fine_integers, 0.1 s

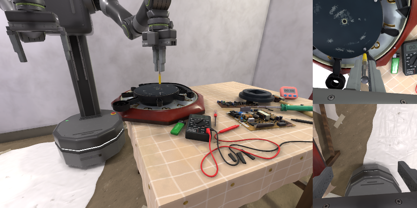R 599 26 782, 0 0 -100, 0 -100 0, 110. L 660 381 731, 0 0 -100, 80 60 0, 10. Camera 1150 207 795, -89 28 -36, 32 95 -3
59874,2567,78228,31398,-8,-37,11000,65952,38096,73063,13993,28123,-26,1046

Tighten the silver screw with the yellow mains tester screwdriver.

59872,2565,78229,31394,-4,-45,11000,65967,38100,73045,7531,30501,-41,129
